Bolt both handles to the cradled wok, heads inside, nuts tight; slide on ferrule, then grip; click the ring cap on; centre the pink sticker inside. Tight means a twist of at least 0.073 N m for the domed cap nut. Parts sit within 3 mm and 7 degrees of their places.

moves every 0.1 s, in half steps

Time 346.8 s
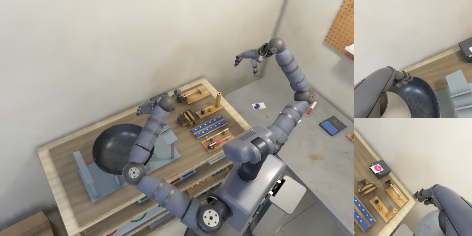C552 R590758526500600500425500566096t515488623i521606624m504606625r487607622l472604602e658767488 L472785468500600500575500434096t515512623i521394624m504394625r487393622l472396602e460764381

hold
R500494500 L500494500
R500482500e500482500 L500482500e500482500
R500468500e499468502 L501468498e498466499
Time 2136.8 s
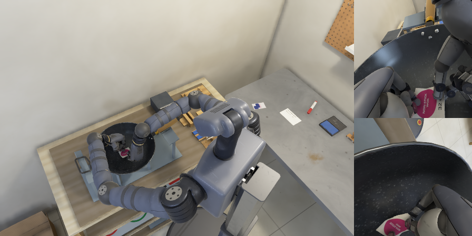C552 R440840448434570527535561428000t516540624i517551625m506545562r490543556l478541551e526780493 L431843459523597488452501412000t521456580i518455623m506456574r490460566l478461560e433789372

hold
Li499496501
Li499495502
Li499496502
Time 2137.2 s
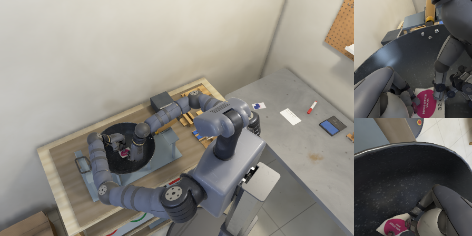C552 R440839448434570527535561428000t516540624i517551625m506545562r490543556l478541551e526780493 L431843459523597488452501412000t521456580i518455623m506456574r490460566l478461560e433789372

hold
Li499497501
hold
hold
Li499498501
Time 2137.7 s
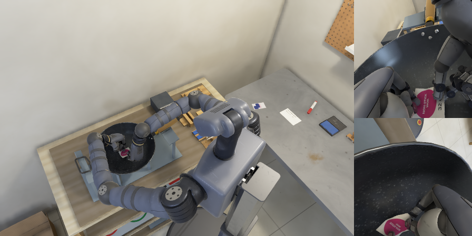C552 R440839448434570527535561428000t516540624i517551625m506545562r490543556l478541551e526780493 L431843459523597488452501412000t521456580i518455623m506456574r490460566l478461560e433789372

hold
Li500499500
Li499496501
Li499497501
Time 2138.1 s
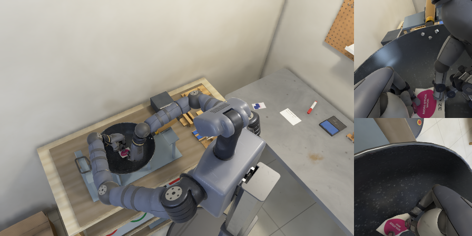C552 R440839448434570527535561428000t516540624i517551625m506545562r490543556l478541551e526780493 L431843459523597488452501412000t521456580i518455623m506456574r490460566l478461560e433789372

Li499498501
hold
Li500499500
Li500498500
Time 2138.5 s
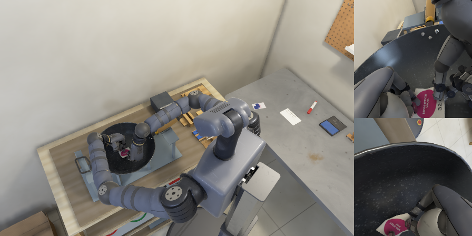C552 R440839448434570527535561428000t516540624i517551625m506545562r490543556l478541551e526780493 L431843459523597488452501412000t521456580i518455623m506456574r490460566l478461560e433789372

Li500499500
hold
Li499499501
hold
Li500501500
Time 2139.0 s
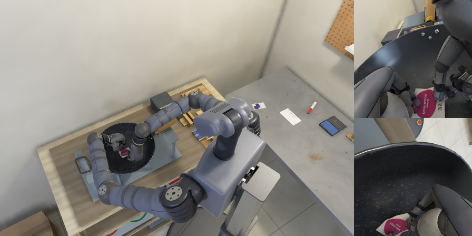C552 R440839448434570527535561428000t516540624i517551625m506545562r490543556l478541551e526780493 L431843459523597488452501412000t521456580i518456623m506456574r490460566l478461560e433789372

Li500499500
Li500498500
hold
Li500501500
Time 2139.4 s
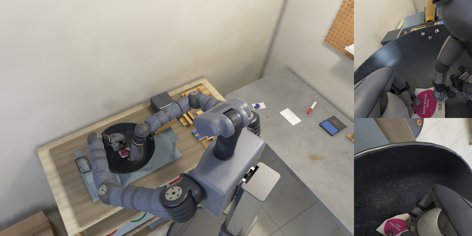C552 R440839448434570527535561428000t516540624i517551625m506545562r490543556l478541551e526780493 L431843459523597488452501412000t521456580i518455623m506456574r490460566l478461560e433789372

Li499500500
Li500501500
Li500502499
hold
hold
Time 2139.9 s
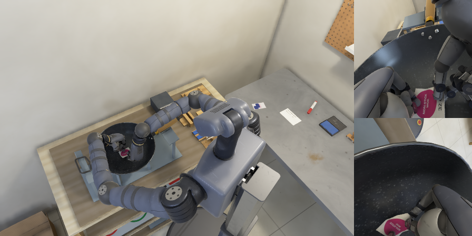C552 R440839448434570527535561428000t516540624i517551625m506545562r490543556l478541551e526780493 L431843459523597488452501412000t521456580i518457622m506456574r490460566l478461560e433789372

hold
hold
hold
hold
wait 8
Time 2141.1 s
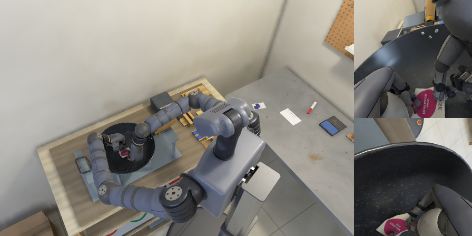C552 R440839448434570527535561428000t516540624i517551625m506545562r490543556l478541551e526780493 L431843459523597488452501412000t521456580i518457622m506456574r490460566l478461560e433789372

hold
hold
hold
hold
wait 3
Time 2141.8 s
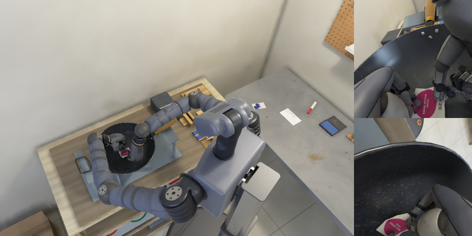C552 R440839448434570527535561428000t516540624i517551625m506545562r490543556l478541551e526780493 L431843459523597488452501412000t521456580i518457622m506456574r490460566l478461560e433789372

hold
hold
hold
hold
hold
